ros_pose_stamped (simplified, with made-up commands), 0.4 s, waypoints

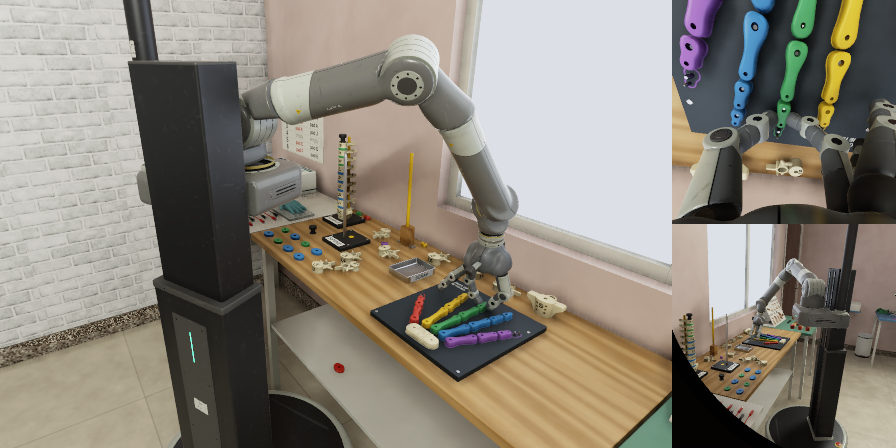R 368 -512 39, 10 -1 -99, 27 96 2, 9, tips 0 -20 176, 30 113 166, 0 13 179, -30 114 166. Base. Camera -665 -705 644, 78 50 -37, 54 -84 0
pose: {position: {x: 0.3681, y: -0.5125, z: 0.0391}, orientation: {x: 0.136, y: 0.989, z: 0.002, w: 0.051}}
gripper: {position: 0.0093}
thumb: {thumb_x: 0.0000, thumb_y: -0.0200, thumb_z: 0.1761}
index: {index_x: 0.0303, index_y: 0.1135, index_z: 0.1660}
middle: {middle_x: 0.0000, middle_y: 0.0126, middle_z: 0.1790}
ring: {ring_x: -0.0303, ring_y: 0.1140, ring_z: 0.1657}
base: {forward: 0.0000, left: 0.0000, turn_left: 0.000}

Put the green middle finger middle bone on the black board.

pose: {position: {x: 0.3722, y: -0.5011, z: 0.0559}, orientation: {x: 0.145, y: 0.988, z: 0.005, w: 0.049}}
gripper: {position: 0.0147}
thumb: {thumb_x: 0.0000, thumb_y: -0.0231, thumb_z: 0.1761}
index: {index_x: 0.0303, index_y: 0.1149, index_z: 0.1650}
middle: {middle_x: 0.0000, middle_y: 0.0174, middle_z: 0.1785}
ring: {ring_x: -0.0303, ring_y: 0.1154, ring_z: 0.1648}
